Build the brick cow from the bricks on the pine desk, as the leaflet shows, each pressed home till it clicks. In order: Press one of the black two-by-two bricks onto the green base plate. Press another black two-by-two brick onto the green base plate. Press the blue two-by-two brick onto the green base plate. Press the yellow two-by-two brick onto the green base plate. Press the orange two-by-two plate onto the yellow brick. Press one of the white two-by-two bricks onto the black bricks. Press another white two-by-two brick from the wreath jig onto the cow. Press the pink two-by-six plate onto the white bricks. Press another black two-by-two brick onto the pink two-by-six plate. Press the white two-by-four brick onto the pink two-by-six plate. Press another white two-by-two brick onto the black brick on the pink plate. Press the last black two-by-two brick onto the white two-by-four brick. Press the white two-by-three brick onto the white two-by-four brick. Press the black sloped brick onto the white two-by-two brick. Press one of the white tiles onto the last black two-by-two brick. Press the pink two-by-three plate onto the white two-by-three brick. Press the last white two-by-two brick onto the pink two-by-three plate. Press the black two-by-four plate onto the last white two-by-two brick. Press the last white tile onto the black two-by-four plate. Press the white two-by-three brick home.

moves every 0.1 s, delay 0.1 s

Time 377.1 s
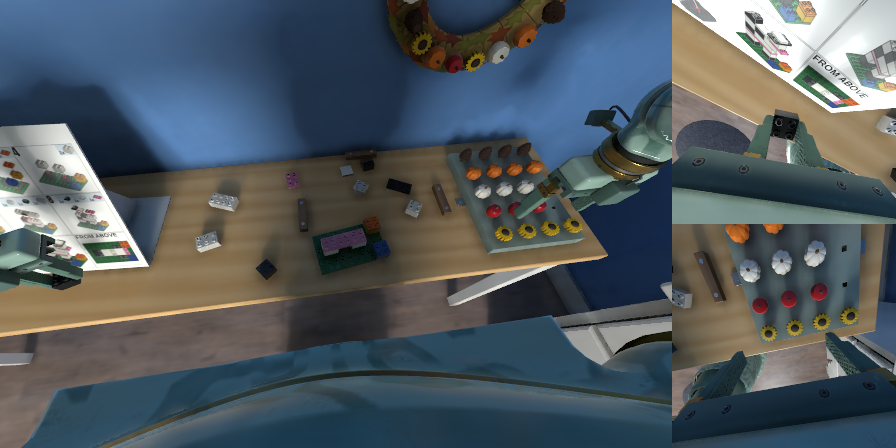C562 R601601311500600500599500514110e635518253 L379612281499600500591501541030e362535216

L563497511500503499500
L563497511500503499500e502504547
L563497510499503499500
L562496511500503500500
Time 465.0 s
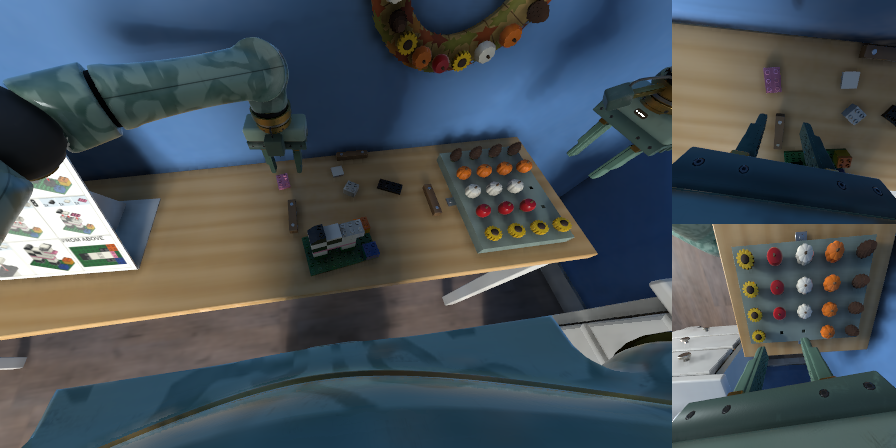C562 R618590330500600500471500596047e633550260 L467611346500600500600500509047e417543297

L489518518501486500500
L493517511501491499500
L497513505501496500500
L500509501500499500500
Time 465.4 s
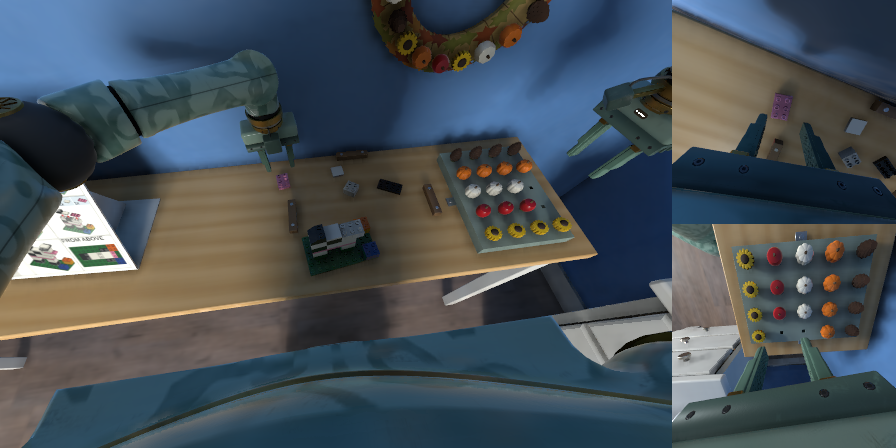C562 R618590330500600500471500596047e633550260 L463618353500600500596500528047e420547297

L500504500
L500501500
hold
hold
hold
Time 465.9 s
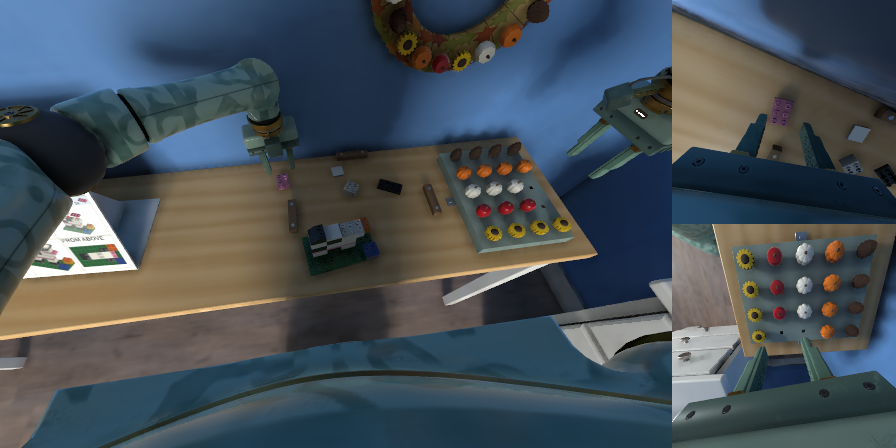C562 R618590330500600500471500596047e633550260 L463620353500600500596500529047e421549297

L500504498
L499509497
L498515493
L498518490
L498518492
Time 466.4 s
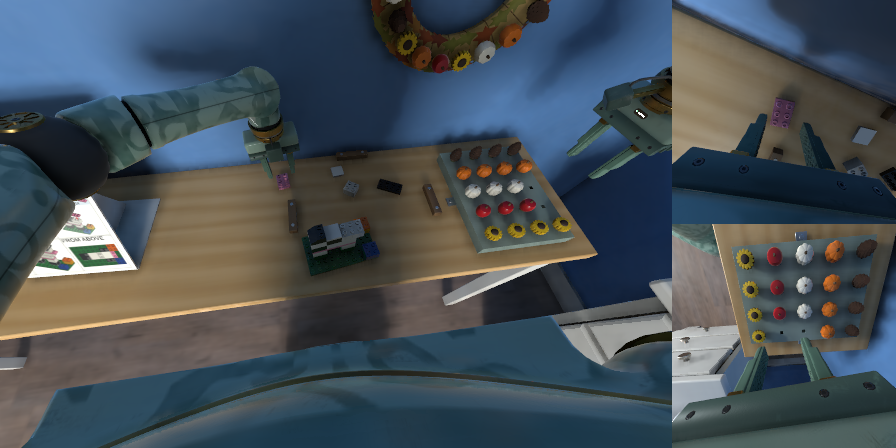C562 R618590330500600500471500596047e633550260 L462625351500600500596500529047e420552296

L500516495
L500512498500501500500
L500508499
L500504500
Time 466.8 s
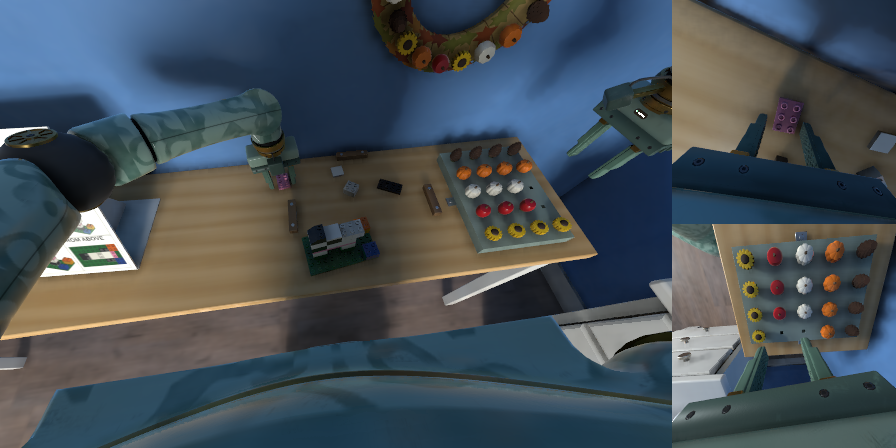C562 R618590330500600500471500596047e633550260 L462632349500600500596500528047e420555295

hold
hold
L500499500501500500460
L500499500501500500460
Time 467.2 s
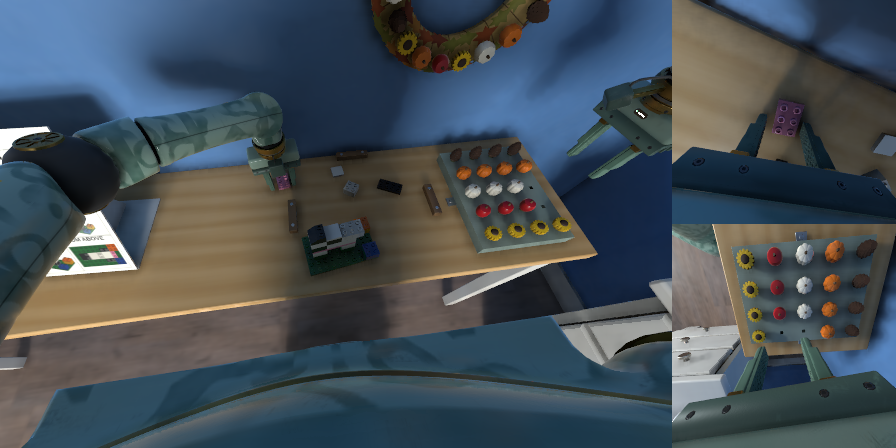C562 R618590330500600500471500596047e633550260 L462632350500600500596500528047e420555295

L499499499500500500461
hold
hold
hold
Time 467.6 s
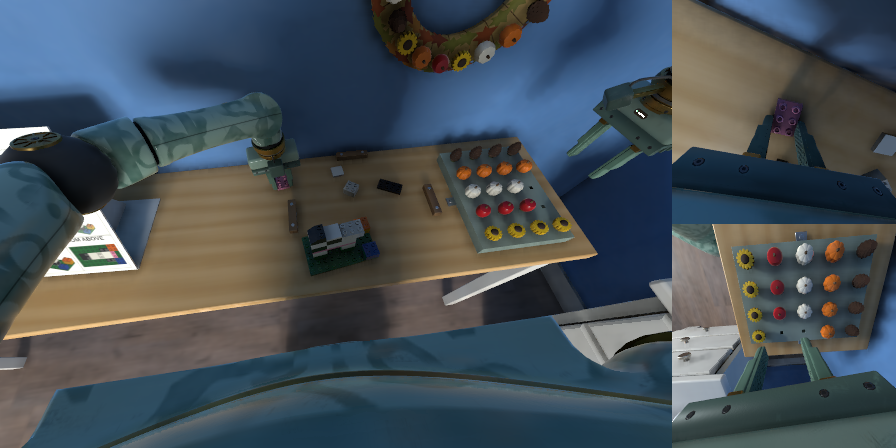C562 R618590330500600500471500596047e633550260 L462632349500600500596500528031e420555295

L500494500
L501486499500501500500
L503476496500506500500
L507468492500512500500
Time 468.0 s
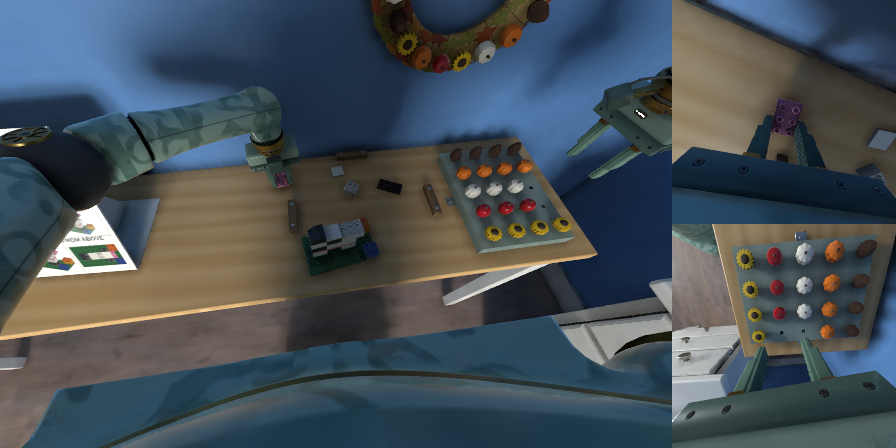C562 R618590330500600500471500596047e633550260 L463627349500600500597500524031e418552296

L513465487500518500500
L520467481500524500500
L524471475499528500500
L527475472499529500500
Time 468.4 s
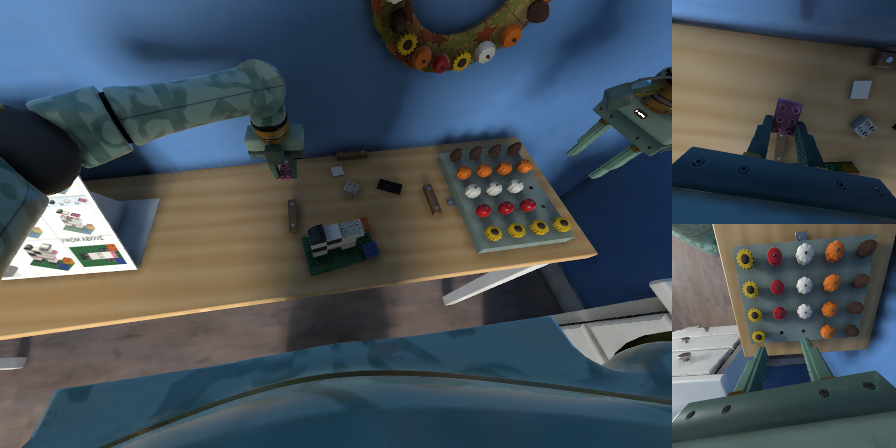C562 R618590330500600500471500596047e633550260 L469614343500600501600500496031e416547296

L528479472499530500500
L529482471499531500500
L529485471500531500500
L529486471500530500500
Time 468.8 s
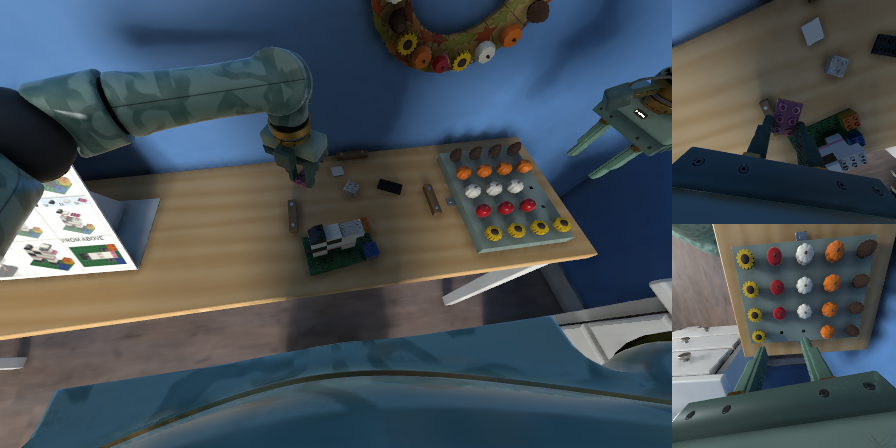C562 R618590330500600500471500596047e633550260 L482605331501600500588500453031e418543297

L530487471500530500500
L531487470500530500500
L529488471499527500500
L527490472499524500500
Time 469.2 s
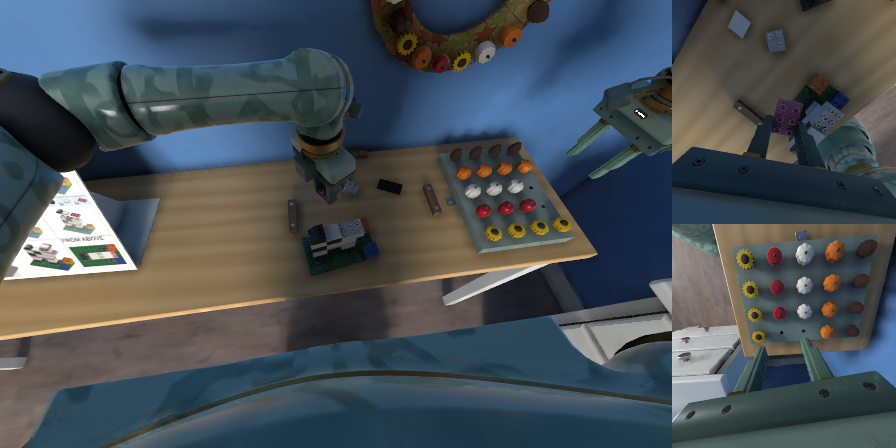C562 R618590330500600500471500596047e633550261 L496599317501600500555500416031e426540300

L524493475500520500500
L521495479500515500500
L517500484500511500500
L512505488500508500500
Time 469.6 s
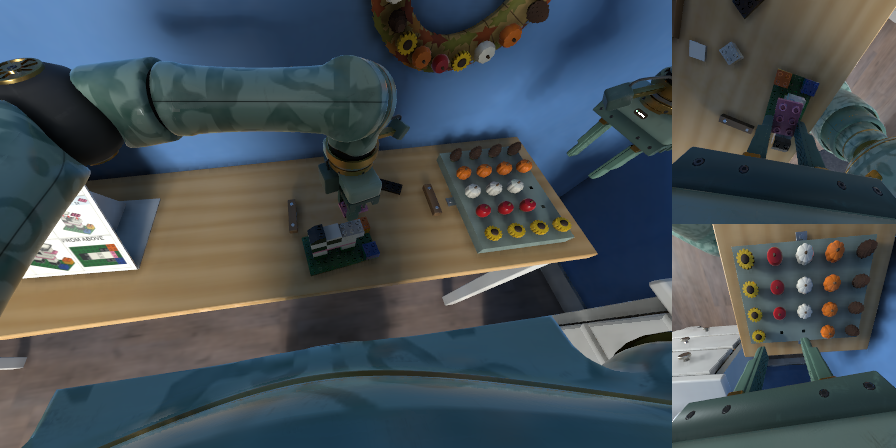C562 R618590330500600500471500596047e633550261 L506597308500600500533500405031e434540301

L506508493500505500500
L502509497
L500508499
L500505500
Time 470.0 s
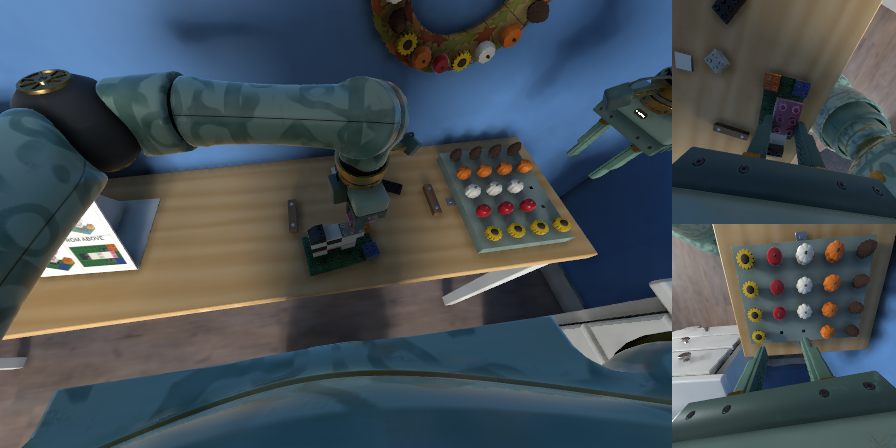C562 R618590330500600500471500596047e633550260 L507601307500600499528499404031e436542300

hold
hold
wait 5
L500506500
L500512500
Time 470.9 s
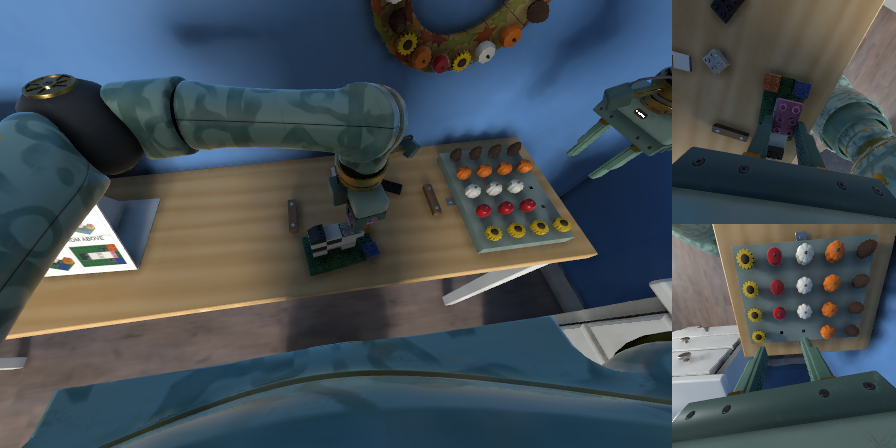C562 R618590330500600500471500596047e633550260 L507602307500600500528500404031e436543300

L500514500
L500513499
L500509499
L500505500
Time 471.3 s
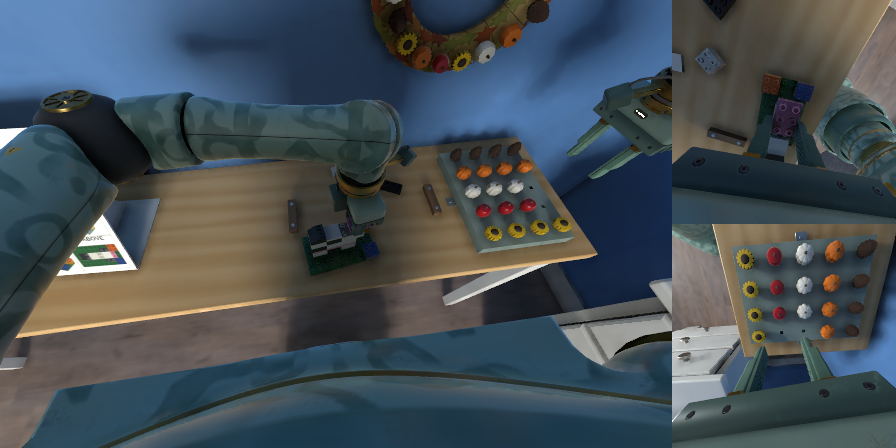C562 R618590330500600500471500596047e633550260 L507608307500600499528499404031e436547300

L500503500
L500502499
hold
hold
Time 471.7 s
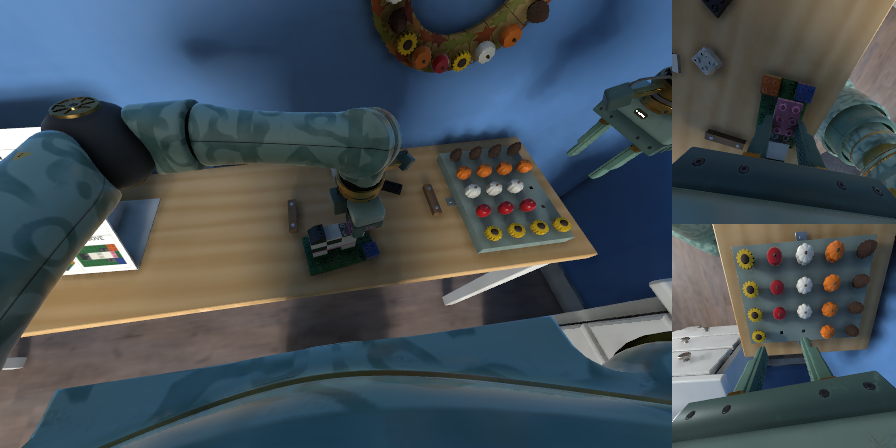C562 R618590330500600500471500596047e633550261 L507609307500600500528500404031e436548300

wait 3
L500499499500499500500
L500497499
hold
L499499500
L499501500
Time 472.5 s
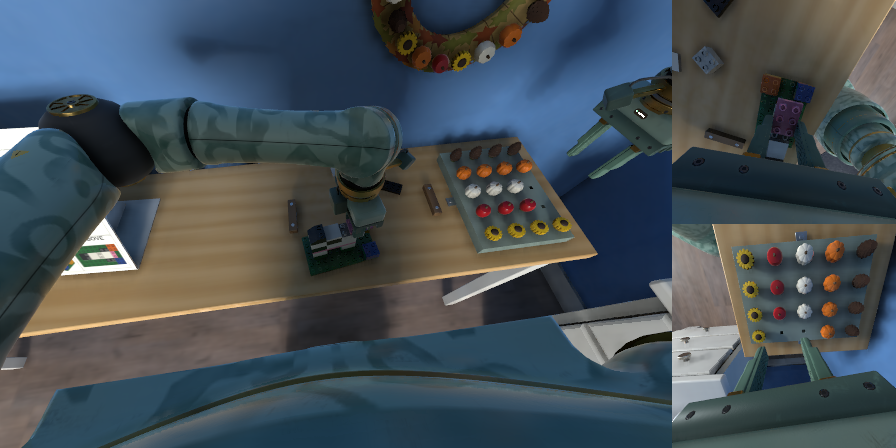C562 R618590330500600500471500596047e633550260 L507608307500600500529500404031e436547300

L500502500
L500502500
L500502499
hold
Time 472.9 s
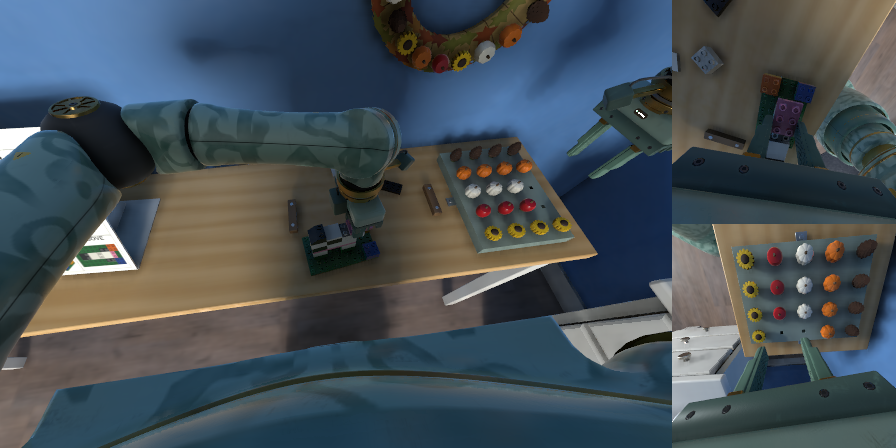C562 R618590330500600500471500596047e633550261 L507609307500600500529500404031e436548300

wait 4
L499505499
L499508499
L499510499
L499510499
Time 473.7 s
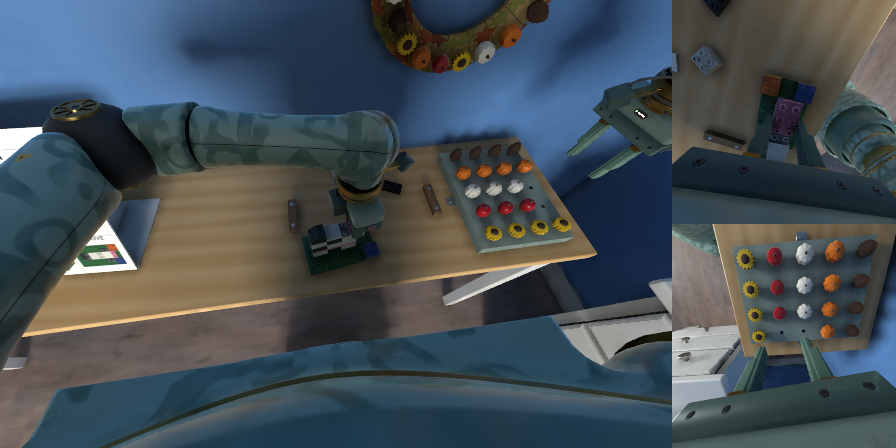C562 R618590330500600500471500596047e633550261 L507610307500600500529500404031e436549300

L499511499
L499510499
L499506499
L499503499
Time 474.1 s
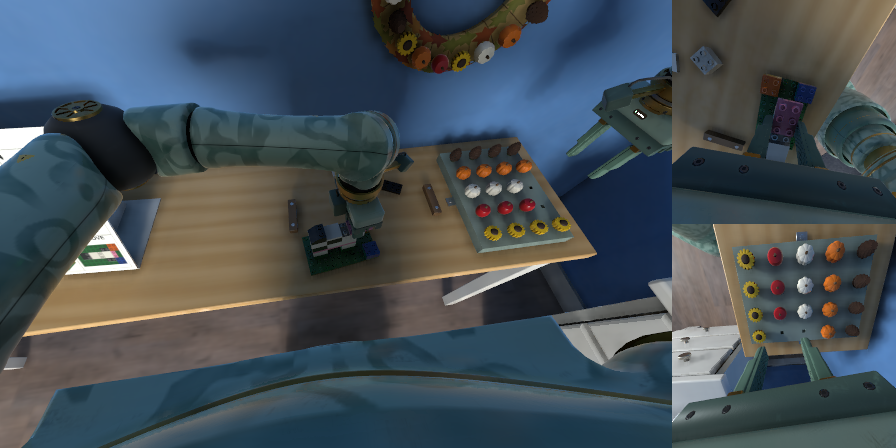C562 R618590330500600500471500596047e633550261 L507610307500600500529500404031e436549300

L499502499
hold
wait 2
R494501501500501500500 L499502499499500500510
R486502502500502500500 L499501499499500500516
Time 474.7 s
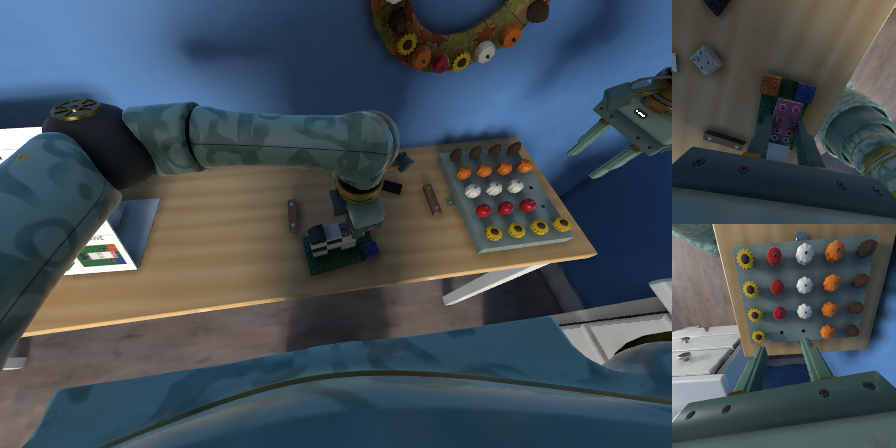C562 R618590330500600500471500596047e633550261 L507610307500600500529500404031e436549300

R475505503500503500500 L499495499
R464508504500505500500 L498487499
R453511506500508500500 L489484500
R445512507500510500500 L477483500
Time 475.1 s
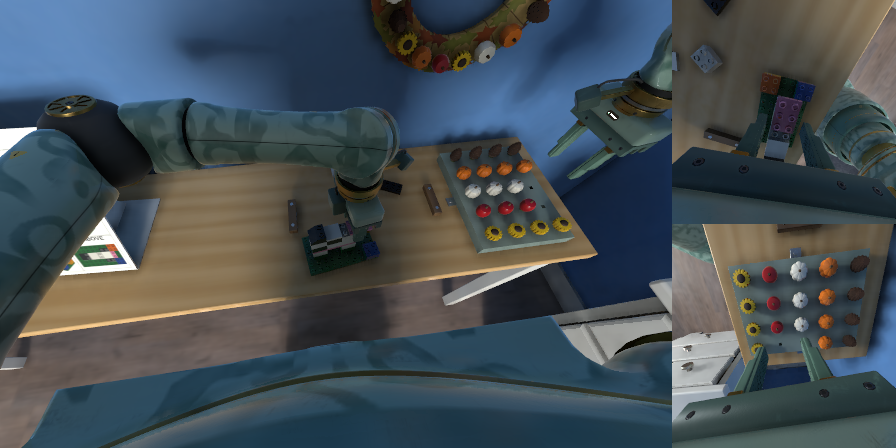C562 R608592331500600500476500597047e631552264 L507608307500600499529499404047e436547300

R442512508500511501500e479521529 L461484500e462491496
R442512508500512501500e476520530 L448484499500500500500e450492491
R441512508500513500500e474517531 L441485499e444491486
R442512508500514500500e471514531 L438486499e443490480
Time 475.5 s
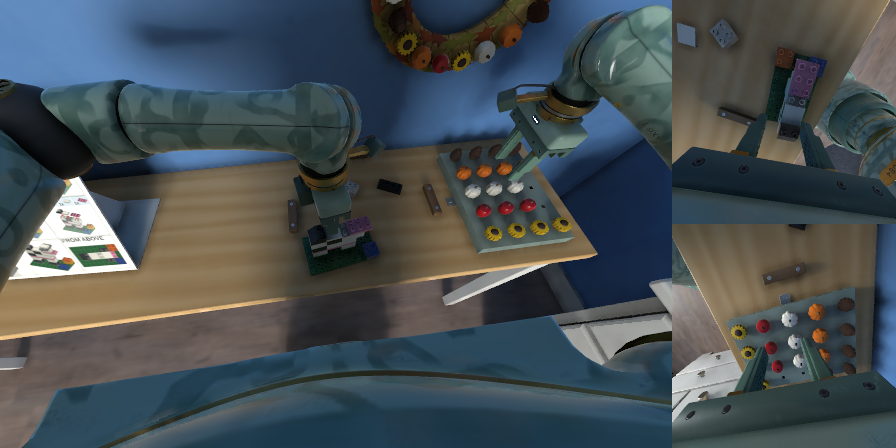C562 R580598335500600500494500600047e620562280 L488600307501600500529500404047e414541296

R442512508500514501500e468513530 L437488499500500501500e444492474
R442512508500514501500e465512529 L438488499e446493470
R442512508501514500500e462512528 L440488499
R442512508501513500500e460511526 L442489499
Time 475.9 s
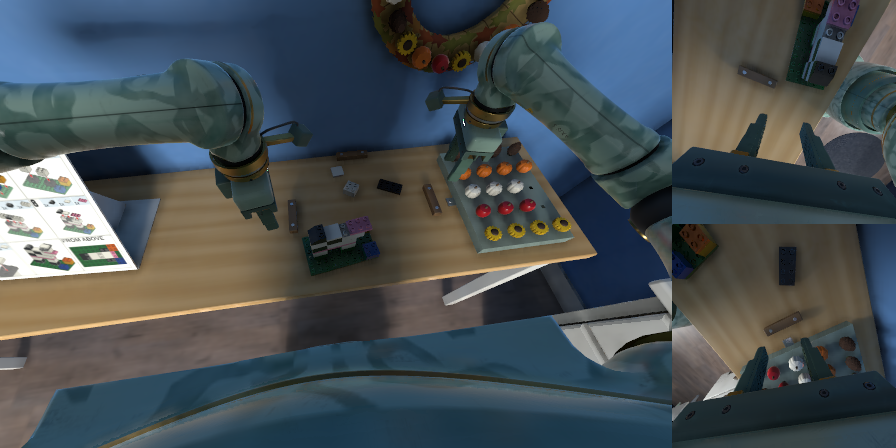C562 R555604339500600499515501599047e604567294 L462594306501600500529500404047e390538283

R442512508500513501500e457510524 L450490500
R443513508500512501500e454510521 L461492499
R445513508501511501500e453509516 L474495500
R448514508501510501500e454509512 L484497500
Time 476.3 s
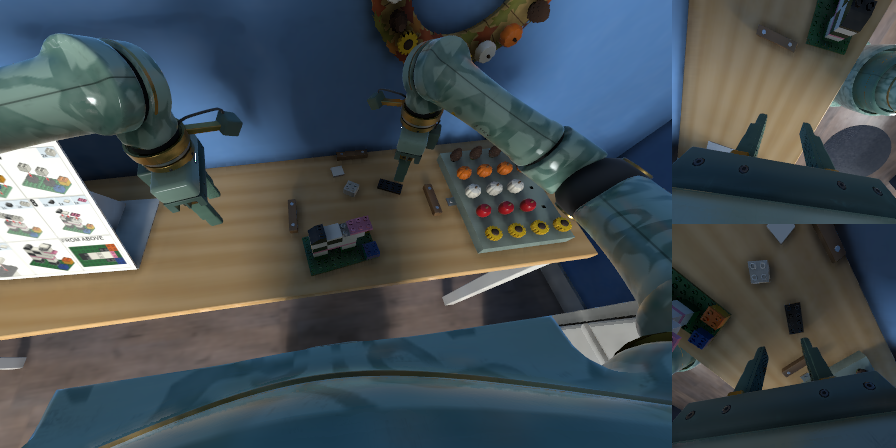C562 R530609342501600499533500595047e585571303 L442590306500600500529500404047e379537271

R456514506500508501500e459509508 L492499499
R465515505500506501500
R477515504501504501500
R486515502501503501500 L501499500
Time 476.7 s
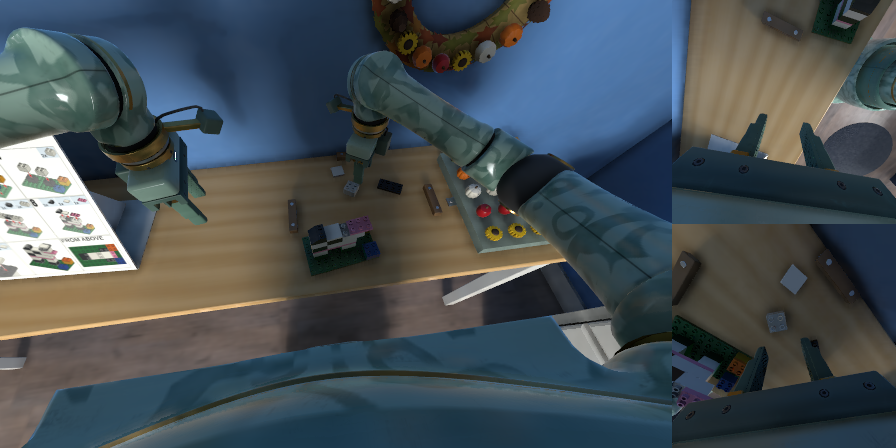C562 R511615345500600499543500590047e570574305 L439590305500600500529500404047e377536270

R494512500
R499508500
R501505500500500500500
hold
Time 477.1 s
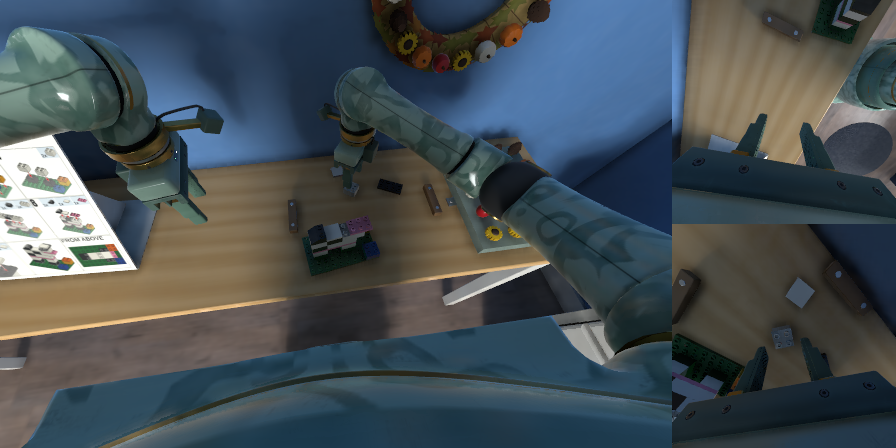C562 R509620345500600500545500589047e568576304 L439590306500600500529500404047e378536270

hold
hold
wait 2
R500505499
R499512499
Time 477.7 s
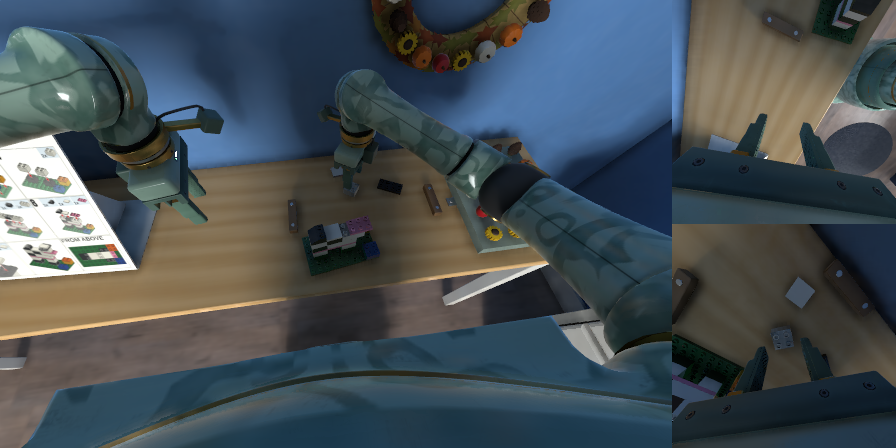C562 R509620345500600500545500589047e568577304 L439590306500600500529500404047e378536270

R499518499
R499520500
R499516500
R500511500
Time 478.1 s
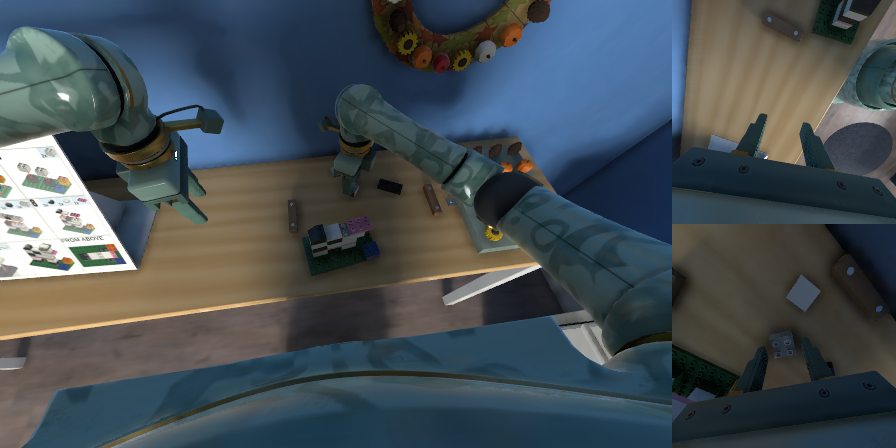C562 R508628345500600500545500590047e566580301 L439590306500600500529500404047e377536270

hold
R500501499
hold
hold
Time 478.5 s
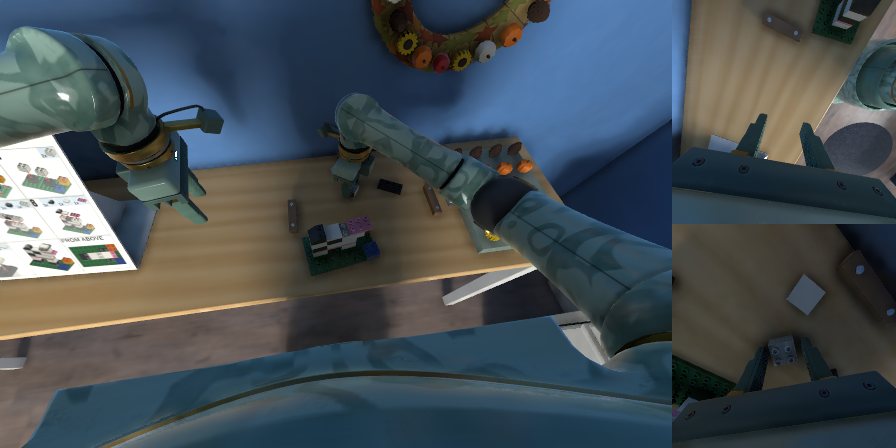C562 R508630345500600500545500590047e566581301 L439590306500600500529500404047e378536270

R500500500500500500460
R500500500500500500460
R500499499500500500465
hold
hold
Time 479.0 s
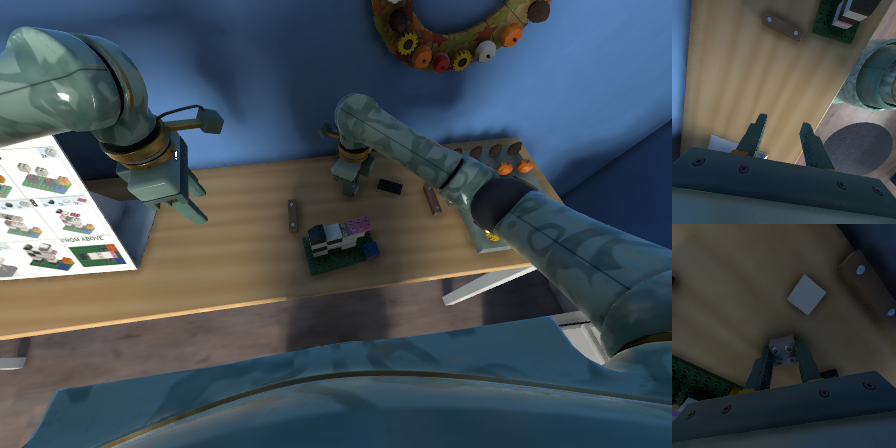C562 R508630345500600500545500590031e566581301 L439590306500600500529500404047e378536270

hold
R500494500
R500486499500501500500
R500473495500505500500
R500464489500511500500
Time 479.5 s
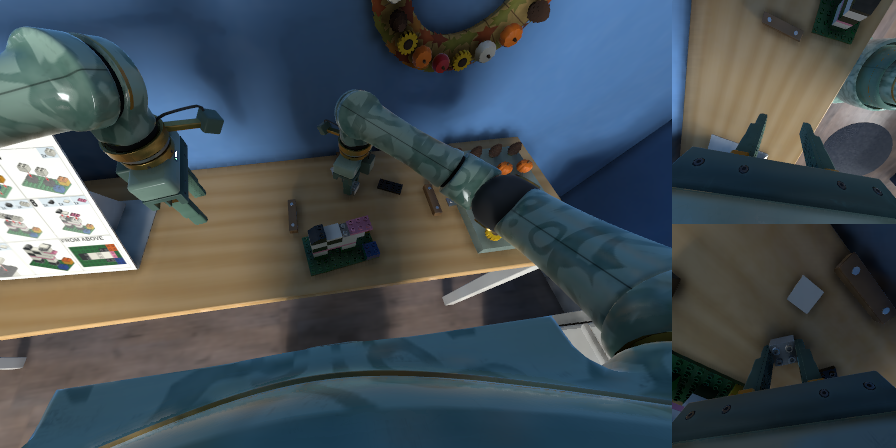C562 R508628345500600500545500589031e566580302 L439590306500600500529500404047e378536270

R500459479500518500500
R500459468499523500500
R500463458499527500500e519473511
R500468453499529500500e518471510
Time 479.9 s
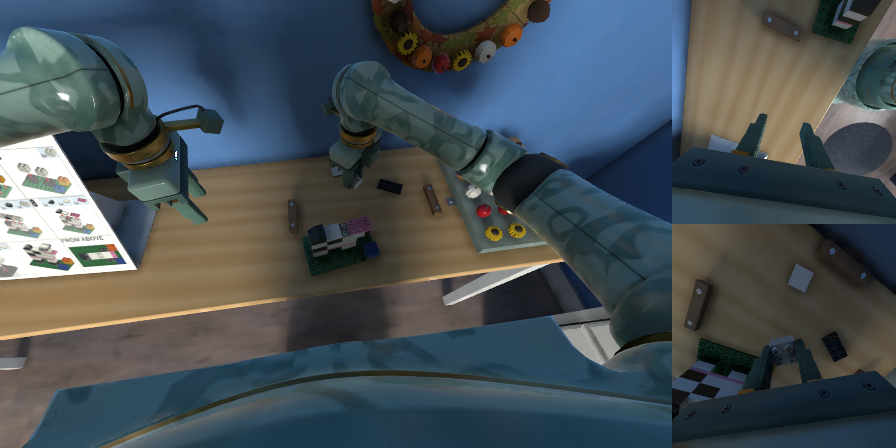C562 R508609334500600501569499572031e575568307 L439590306500600500529500404047e378536270

R501474452498528500500e514471509
R501478455498524500500e510473508
R501484462498519500500e505478507
R500489469499514500500e502484505
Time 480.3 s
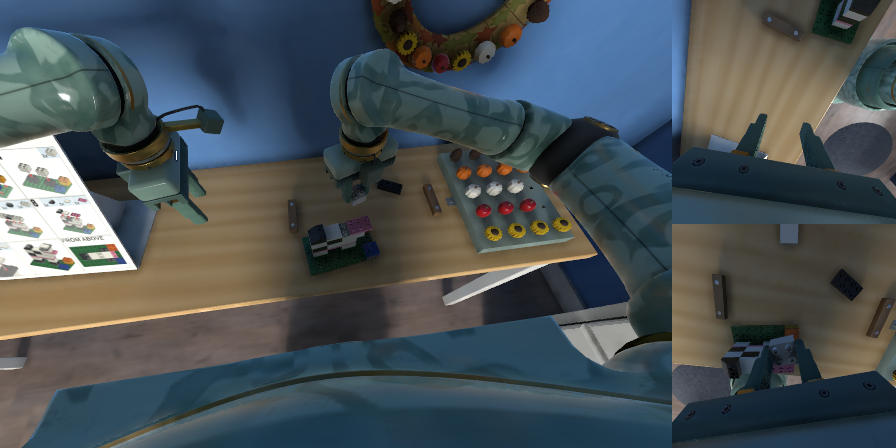C562 R508599315499600501591500541031e580558311 L439590306500600500529500404047e377537270

R500496476499510500500
R500502482499507500500
R500508490
R500509497
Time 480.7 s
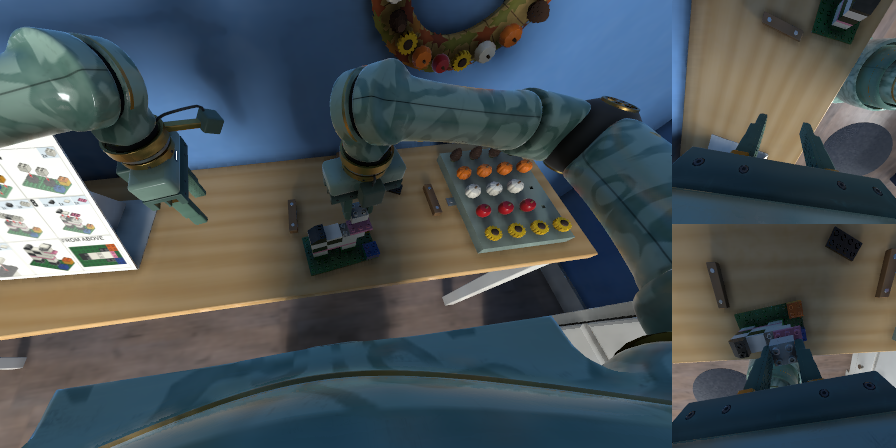C562 R508598306500600500596500529031e580556311 L439590306500600500529500404047e378536270

R500508499
R500505500
hold
R500500499
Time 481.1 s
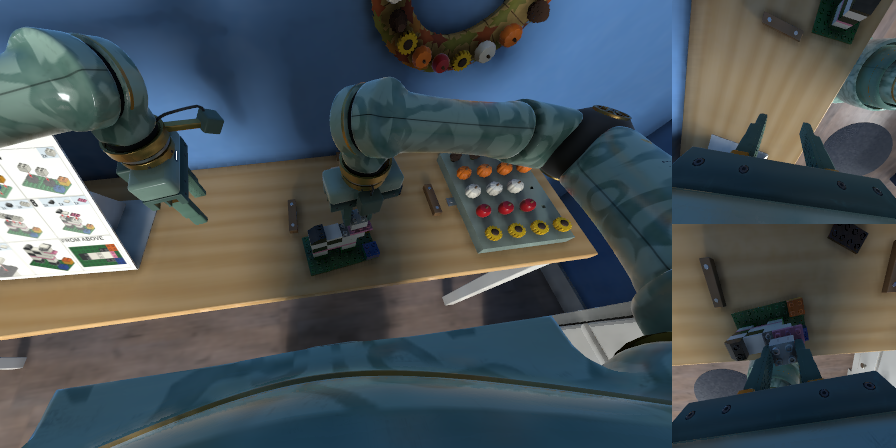C562 R508601306500600500596500529031e580558310 L439590306500600500529500404047e378536270

hold
hold
hold
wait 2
R500506502
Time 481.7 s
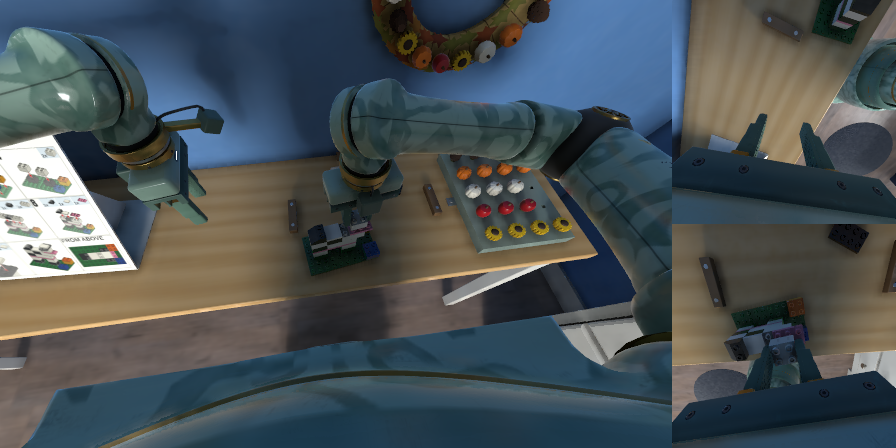C562 R508601306500600500596500529031e580558310 L439590306500600500529500404047e378536270

R500512503
R500511502
R500506500
R500503499
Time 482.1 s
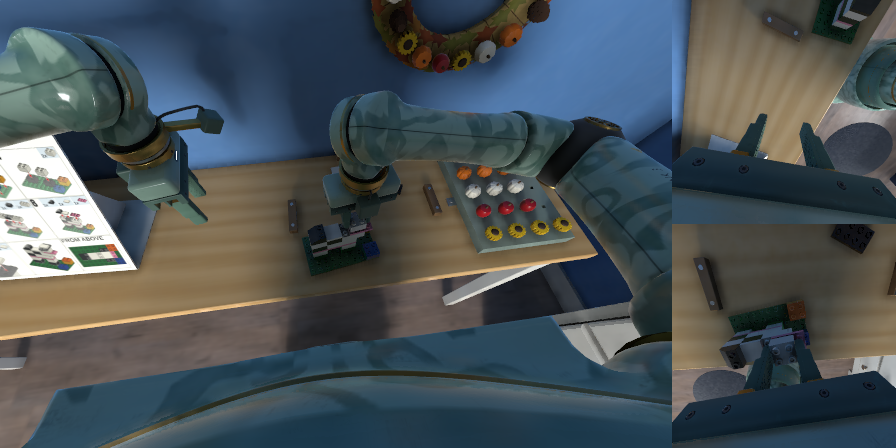C562 R508605307500600500596500529031e580561309 L439590306500600500529500404047e377536270

R500503499
Re499505498
hold
hold
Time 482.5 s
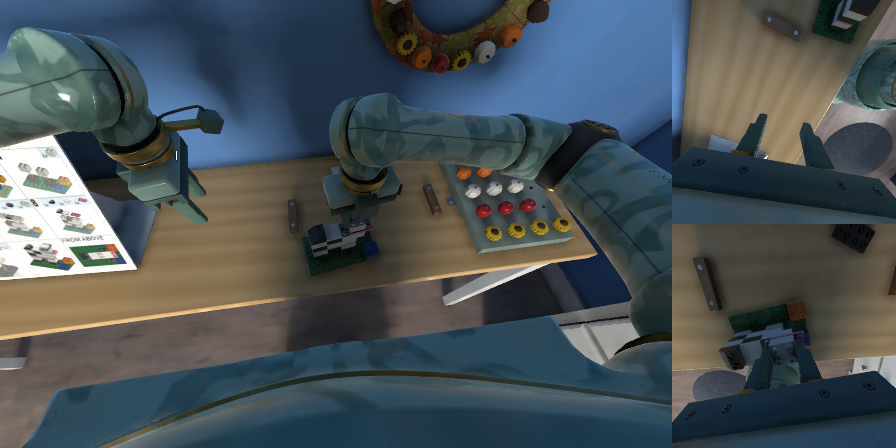C562 R508605307500600500596500529031e580562309 L439590306500600500529500404047e378537270

hold
hold
R500500499
R500497499
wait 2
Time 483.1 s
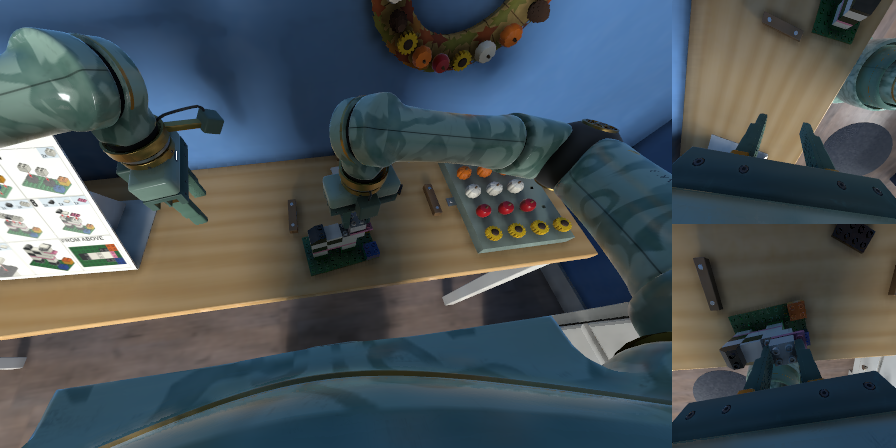C562 R508605307500600500596500529031e580561309 L439590306500600500529500404047e378536270

R501500499
R501502500
R500503500
hold
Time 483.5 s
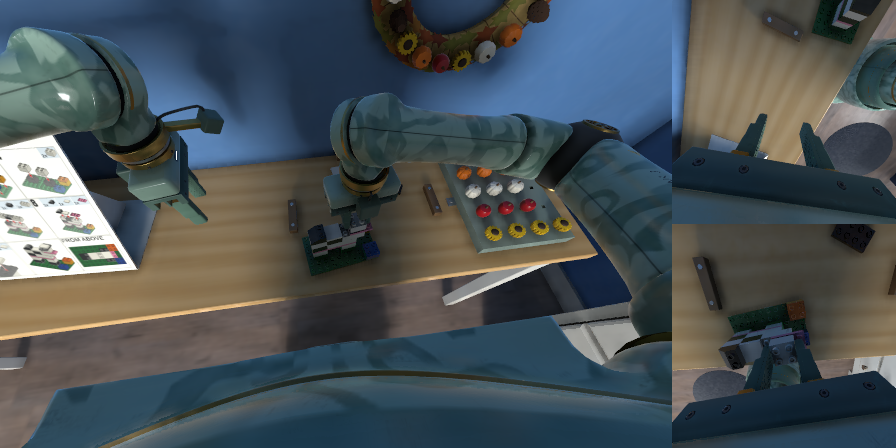C562 R508605307500600500596500529031e580562309 L439590306500600500529500404047e377536270

R500502499
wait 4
R500499499
R500497499
hold
hold
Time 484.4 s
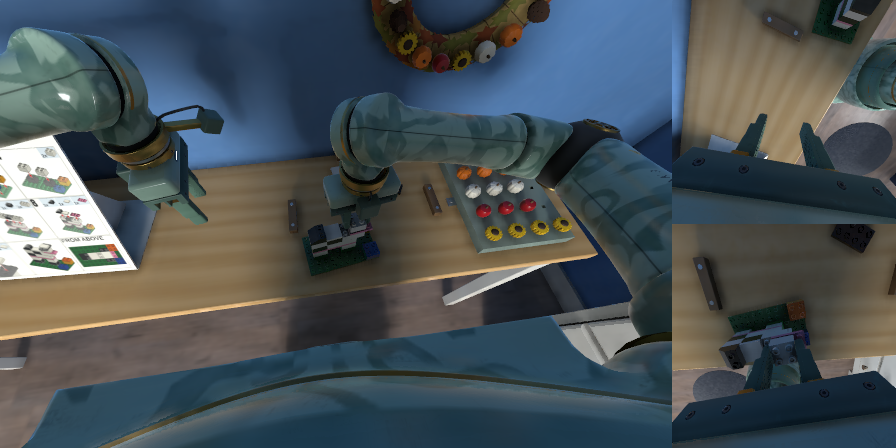C562 R508605307500600500596500529031e581561309 L439590306500600500529500404047e378536270

hold
hold
R500501499
R500502499
R500502500
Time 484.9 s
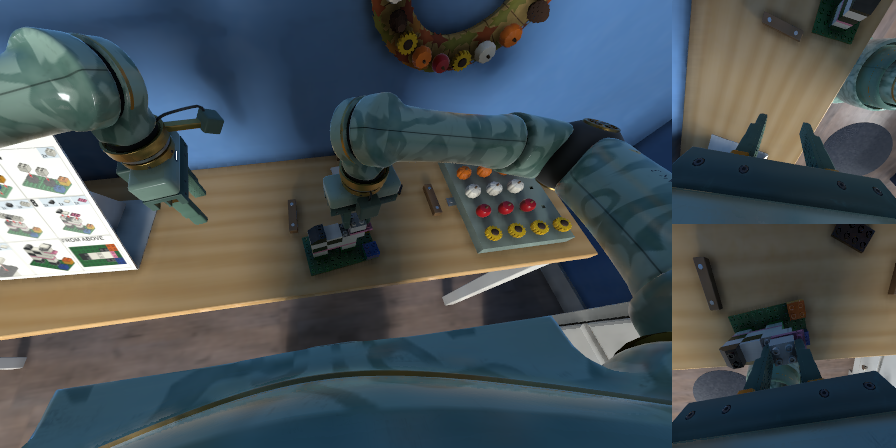C562 R508605306500600500596500529031e581562309 L439590306500600500529500404047e378536270

R500502500
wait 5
R500499500
R500497500
hold
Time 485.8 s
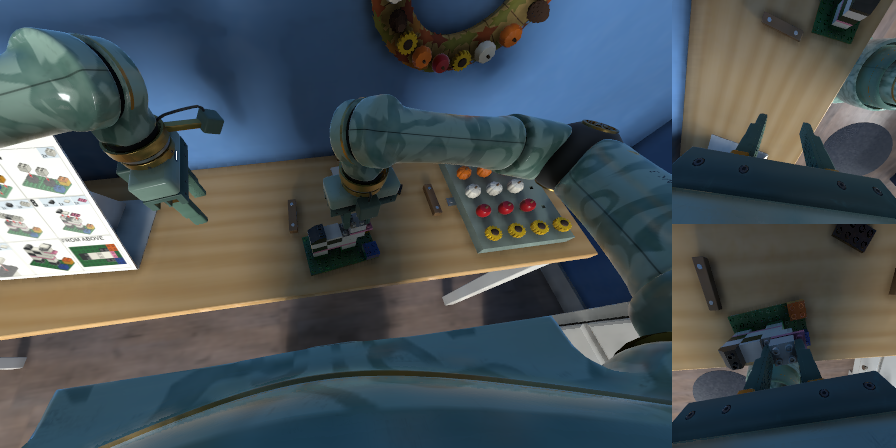C562 R508605307500600500596500529031e580562309 L439590306500600500529500404047e378536270

hold
hold
R500500500
R500501500
R500502500
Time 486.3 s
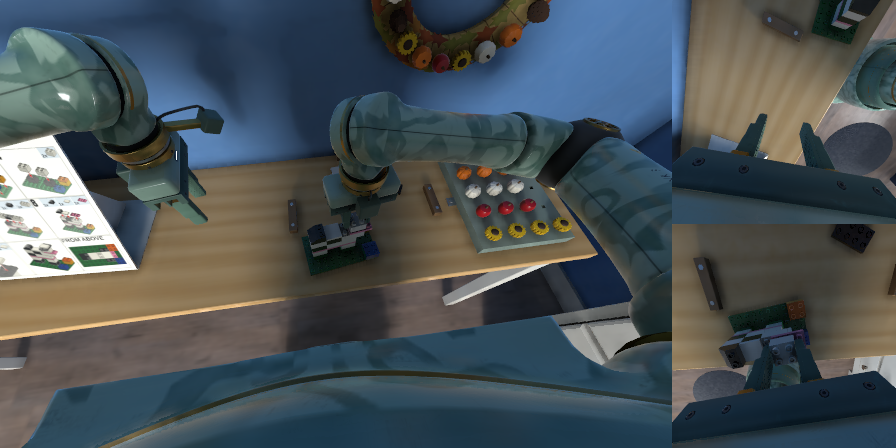C562 R508605307500600500596500529031e580561309 L439590306500600500529500404047e378536270

R500502499
R500502499
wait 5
R500499500500501500500
R500497500
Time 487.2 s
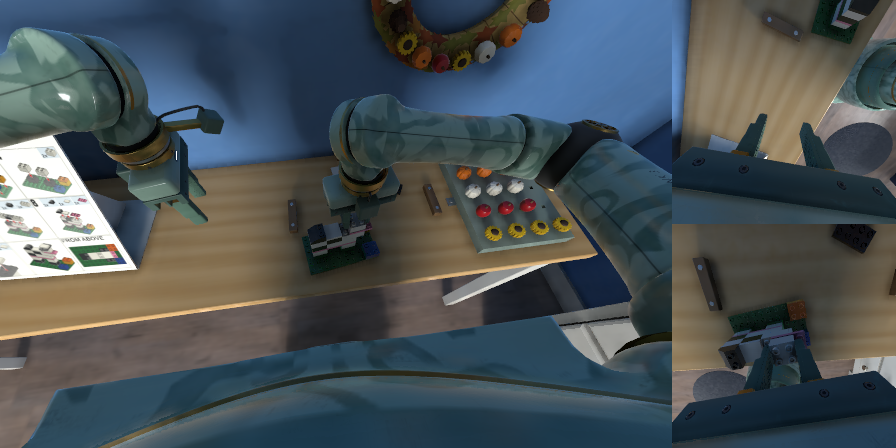C562 R508606307500600500596500529031e580562309 L439590306500600500529500404047e378537270

hold
R500498500
hold
R500500500
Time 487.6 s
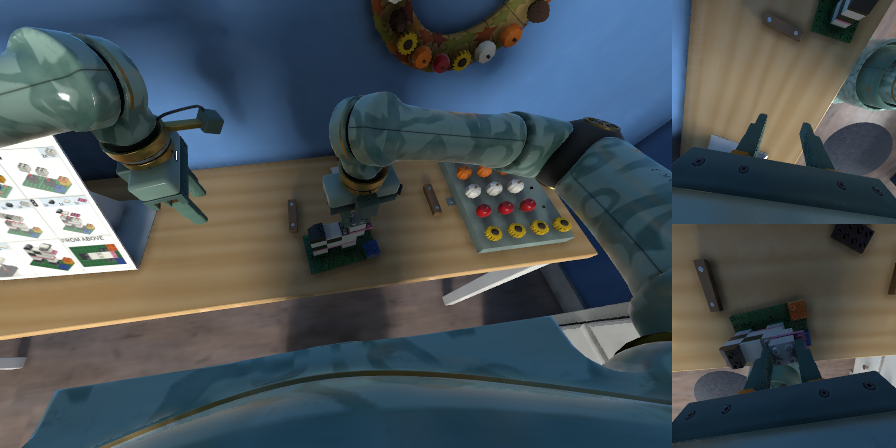C562 R508605307500600500596500528031e580561309 L439590306500600500529500404047e377536270

R500501500
R500502500
R500502499
R500502499
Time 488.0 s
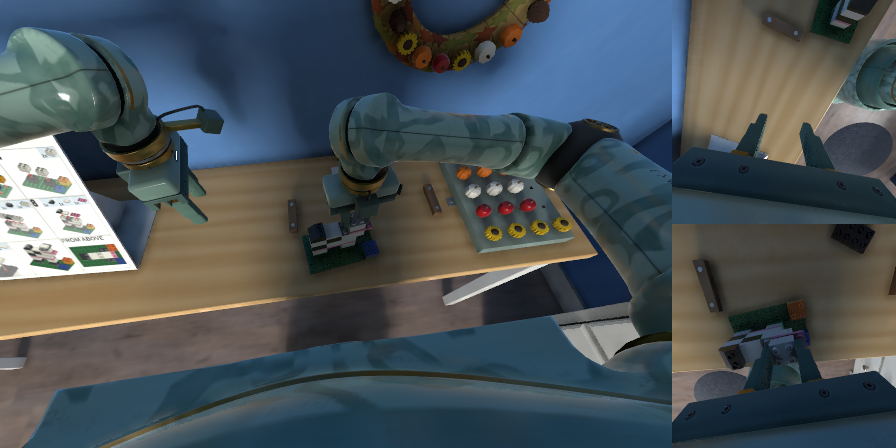C562 R508606307500600500596500528031e580562309 L439590306500600500529500404047e377536270

Re499505498
hold
hold
hold
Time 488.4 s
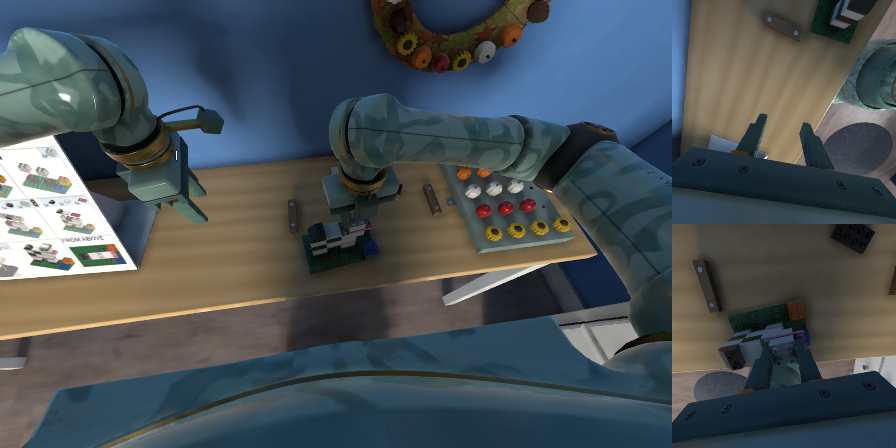C562 R508606307500600500596500528031e580562309 L439590306500600500529500404047e377537270

hold
R500499500
R500497501
hold
R500498501
hold
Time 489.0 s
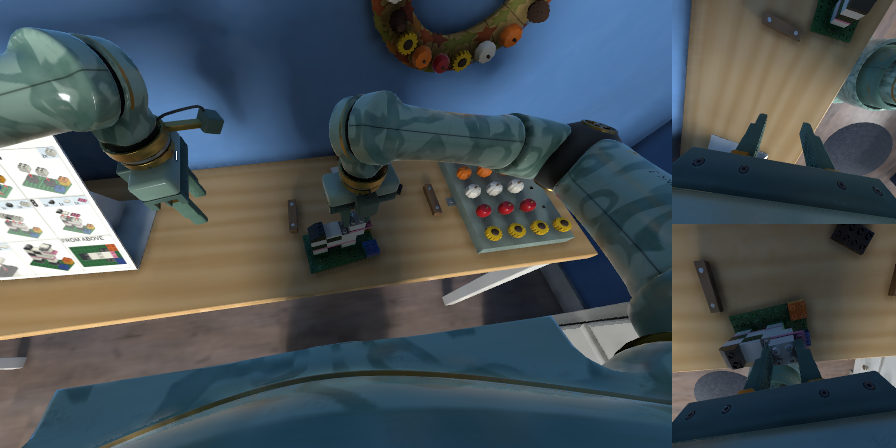C562 R508605308500600500596500528031e580562309 L439590306500600500529500404047e378537270

hold
R500500499
R500502499
hold
R500502500
